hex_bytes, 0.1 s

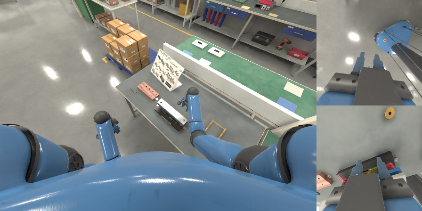R 236 807 442, 0 100 0, 52 0 -86, 45. L -303 749 228, 0 100 0, 80 0 -60, 30. Base. Head 0 60. Camera 928, 0 87 50, 100 0 0

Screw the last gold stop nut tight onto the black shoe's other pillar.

88C895812802801620861800800800800800800AF6800800800800800
